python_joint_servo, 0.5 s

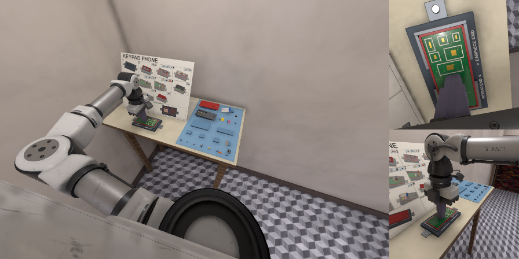R joints -87 96 93 84 83 87 98, 649 413 27, 0 0 -100, -100 8 0, 0. Torso joints 567. Camera 243 20 531, 62 17 -77, 27 -96 0
arm.servo_j([-1.523, 1.683, 1.629, 1.468, 1.457, 1.521, 1.715])
arm.gripper.move(0.000)
torso.move(0.567)

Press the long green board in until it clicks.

arm.servo_j([-1.516, 1.670, 1.644, 1.460, 1.466, 1.514, 1.717])
